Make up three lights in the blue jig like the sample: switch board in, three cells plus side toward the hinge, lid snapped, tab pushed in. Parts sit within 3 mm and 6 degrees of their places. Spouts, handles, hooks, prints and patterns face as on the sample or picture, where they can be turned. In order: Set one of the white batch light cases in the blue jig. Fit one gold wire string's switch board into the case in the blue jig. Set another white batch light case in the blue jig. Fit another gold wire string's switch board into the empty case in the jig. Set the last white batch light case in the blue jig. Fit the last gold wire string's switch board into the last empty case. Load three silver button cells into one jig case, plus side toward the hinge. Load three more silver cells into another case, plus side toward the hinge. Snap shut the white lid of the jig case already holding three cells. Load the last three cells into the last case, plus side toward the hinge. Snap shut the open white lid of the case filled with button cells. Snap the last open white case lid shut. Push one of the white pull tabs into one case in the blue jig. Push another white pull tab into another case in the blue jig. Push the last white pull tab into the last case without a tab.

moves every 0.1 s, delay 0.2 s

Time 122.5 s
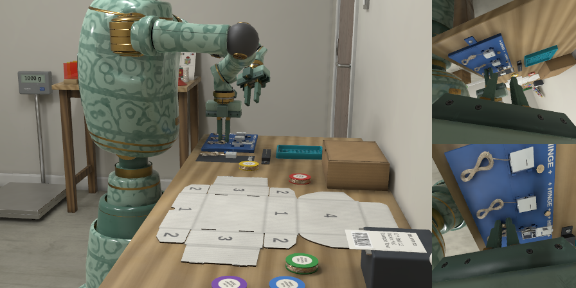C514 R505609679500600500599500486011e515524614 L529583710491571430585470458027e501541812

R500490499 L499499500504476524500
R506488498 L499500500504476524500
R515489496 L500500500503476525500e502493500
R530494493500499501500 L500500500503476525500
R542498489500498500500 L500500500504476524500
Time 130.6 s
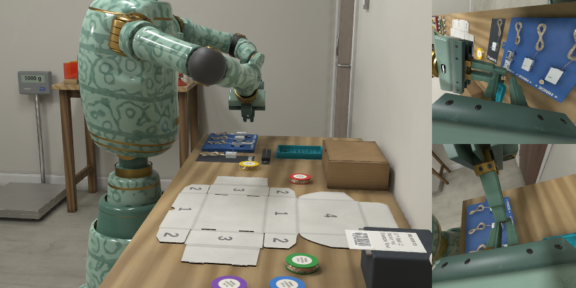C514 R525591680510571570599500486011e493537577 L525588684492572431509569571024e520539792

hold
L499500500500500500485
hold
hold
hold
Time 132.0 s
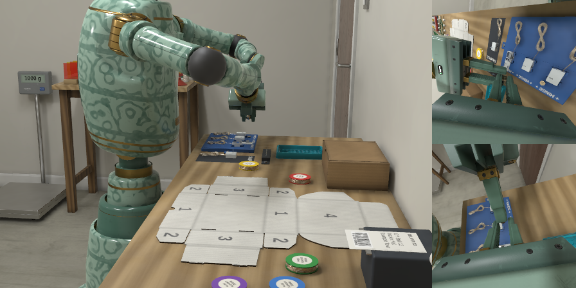C514 R525591680510571570599500487019e493537577 L525589684492572431509569571010e520540792

R499504495
R499503496 L500499500500504496500
R499502498 L499499500499510491500
L499500500498516485500
L500500500498521480500
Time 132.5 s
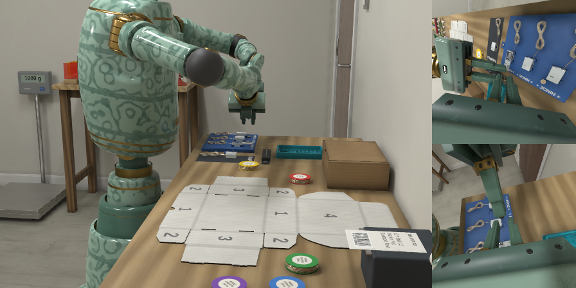C514 R525593678510571570599500486019e492538575 L525589684492572431519569570010e520540792

L500500500497523477500
L499499500497524476500
L499500500497525476500
L500500500497525476500
L500500500497525476500
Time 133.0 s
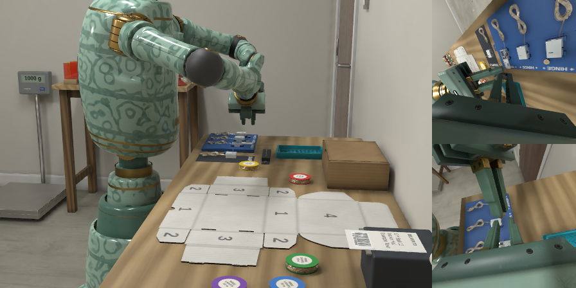C514 R525593678510571570599500487019e492538575 L525589684492572431570553548010e519541792

L500499500497525476500
L499499500497525476500
L499499500497525476500
L499500500497525475500
L500500500497524476500
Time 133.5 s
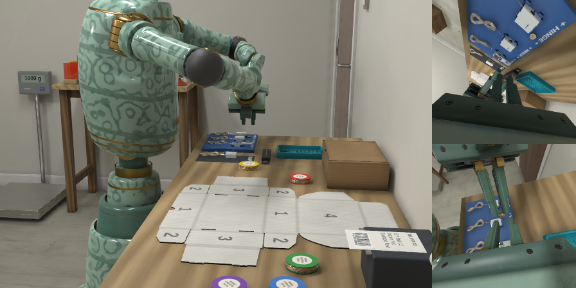C514 R525593678510571570599500487019e492538575 L525589684492572431599516505010e519542792

L500499500497524476500e500498501
L500499500497525476500
L499500500497525476500
L499500500497525476500
L500499500496525476500
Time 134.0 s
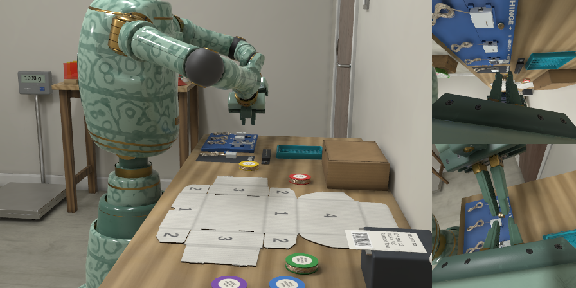C514 R525593678510571570599500487019e492538575 L525589684492572432588473461010e519542792

L500499500497525476500
L500500501497524476500
L499500500497525476500
L499500500497525476500
L499499500497525476500
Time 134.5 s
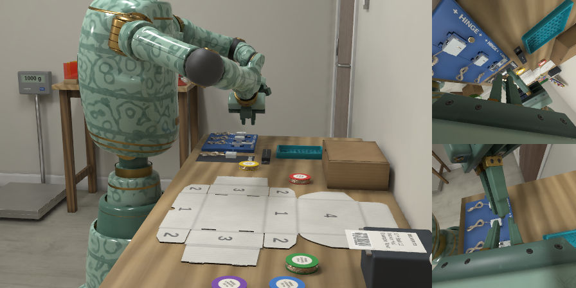C514 R525593678510571570599500487019e492538575 L525589684492572431543440432010e519543792

L499499500497522478500
L500499500497518481500e500498501
L500500500498513487500
hold
L499500500500502499500
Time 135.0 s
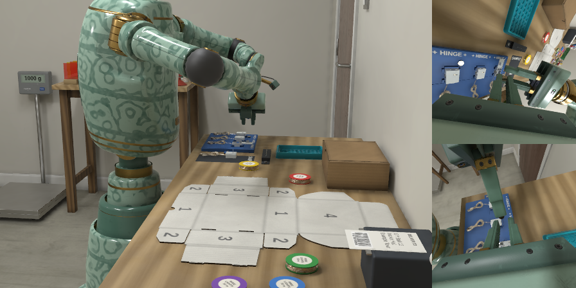C514 R525593678510571570599500487019e492538575 L525589684493572431493431428010e519543792

hold
hold
hold
hold
hold
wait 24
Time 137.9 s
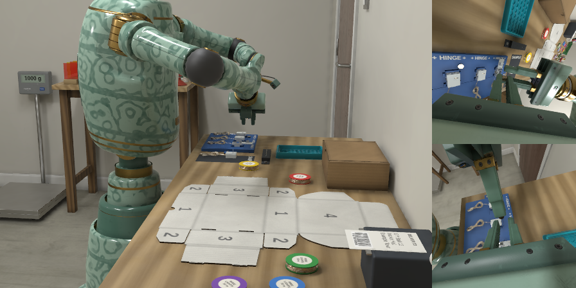C514 R525593678510571570599500487019e492538575 L525589684492572431491431428010e519543792

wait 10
R499499500
hold
R499498501
R499497503
R500496504
R500495504
R500496503
hold
hold
